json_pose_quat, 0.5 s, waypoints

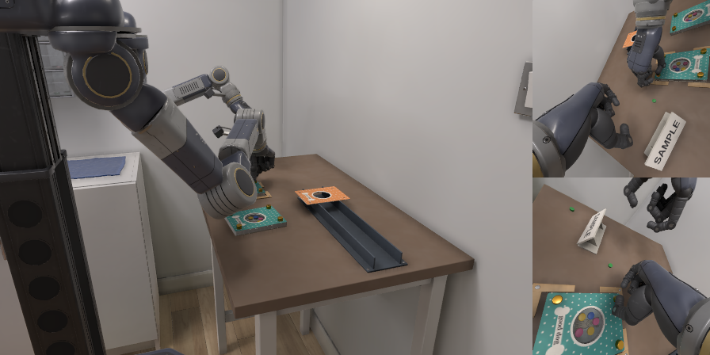R 423 198 19, 0 0 -100, 46 89 0, 6, tips 18 31 106, 18 62 108, 6 43 74, -10 40 66, -22 39 60. L 432 339 103, 0 0 -100, -71 71 -1, 25, tips 17 -19 106, 16 -74 108, 6 -43 74, -10 -40 66, -22 -39 59. Base. Camera 166 -839 416, 25 90 -34, 96 -27 -1
{"right": {"position": [0.423, 0.198, 0.019], "rotation": [0.000, 0.237, 0.972, 0.001], "gripper": 0.006, "thumb": [0.018, 0.031, 0.106], "index": [0.018, 0.062, 0.108], "middle": [0.006, 0.043, 0.074], "ring": [-0.010, 0.040, 0.066], "little": [-0.022, 0.039, 0.060]}, "left": {"position": [0.432, 0.339, 0.103], "rotation": [0.001, -0.384, 0.923, -0.003], "gripper": 0.025, "thumb": [0.017, -0.019, 0.106], "index": [0.016, -0.074, 0.108], "middle": [0.006, -0.043, 0.074], "ring": [-0.010, -0.040, 0.066], "little": [-0.022, -0.039, 0.059]}, "base": [0.000, 0.000, 0.000]}

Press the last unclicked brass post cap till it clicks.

{"right": {"position": [0.423, 0.200, -0.001], "rotation": [0.001, 0.237, 0.972, 0.002], "thumb": [0.017, 0.032, 0.106], "index": [0.018, 0.062, 0.107], "little": [-0.021, 0.039, 0.060]}, "left": {"position": [0.431, 0.339, 0.103], "thumb": [0.016, -0.019, 0.107], "index": [0.016, -0.074, 0.107], "little": [-0.021, -0.039, 0.059]}}
